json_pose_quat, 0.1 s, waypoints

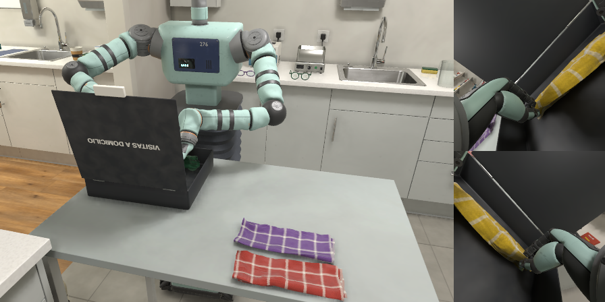R 515 -146 48, 21 0 -98, 98 -2 21, 0, tips 12 30 105, 17 43 106, 3 43 105. L 520 52 48, 20 -1 -98, -98 2 -20, 0, tips 13 -29 105, 18 -41 105, 4 -42 105. Base. Camera 1421 385 598, -89 -17 -43, -19 98 1
{"right": {"position": [0.515, -0.146, 0.048], "rotation": [0.073, 0.709, 0.697, 0.073], "gripper": 0.000, "thumb": [0.012, 0.030, 0.105], "index": [0.017, 0.043, 0.106], "middle": [0.003, 0.043, 0.105]}, "left": {"position": [0.520, 0.052, 0.048], "rotation": [0.070, -0.697, 0.709, -0.074], "gripper": 0.000, "thumb": [0.013, -0.029, 0.105], "index": [0.018, -0.041, 0.105], "middle": [0.004, -0.042, 0.105]}, "base": [0.000, 0.000, 0.000]}

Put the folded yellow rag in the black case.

{"right": {"position": [0.511, -0.146, 0.036], "rotation": [0.050, 0.711, 0.699, 0.051], "thumb": [0.014, 0.046, 0.099], "index": [0.017, 0.033, 0.102], "middle": [0.004, 0.038, 0.103]}, "left": {"position": [0.516, 0.052, 0.036], "rotation": [0.048, -0.699, 0.711, -0.051], "thumb": [0.015, -0.048, 0.099], "index": [0.017, -0.032, 0.101], "middle": [0.004, -0.037, 0.103]}}
